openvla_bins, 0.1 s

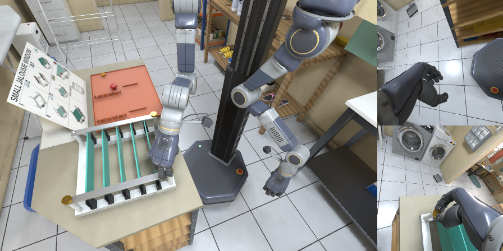R -60 142 608, -2 66 75, -30 71 -64, 6, tips 9 36 123, 23 56 124, 6 58 123, -10 40 63, -21 39 57. L 380 266 883, 25 33 91, 57 -81 14, 38, tips 15 -20 124, 21 -73 125, 4 -74 125, -12 -74 122, -28 -76 110. Base. Camera 1547, 1 -64 -77

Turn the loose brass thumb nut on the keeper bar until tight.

128 128 128 127 145 148 0 128 127 130 128 128 128 128 128 128 128 128 128 128 128 128 128 128 128 128 128 128 102 128 128 128 128 128 128 128 128 128 128 128 128 128 128 128 128 128 128
